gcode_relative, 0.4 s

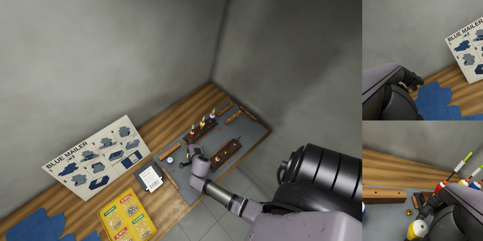R 327 -318 85, 9 5 -99, 58 -81 1, 14, tips 15 25 124, 22 64 126, 5 44 67, -12 41 59, -27 39 54. L 450 340 395, 0 0 -100, -100 0 0, 96, tips 15 12 123, 26 -105 124, 5 -106 125, -16 -106 122, -40 -102 103. Base. Head -54 60. Camera 199 -54 987, 29 -40 -87, -81 -58 0

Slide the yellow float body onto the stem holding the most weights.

T1 G91 G1 X-20.5 Y-18.9 Z62.2 A-0.1 B0.0 C-5.9 S0.4
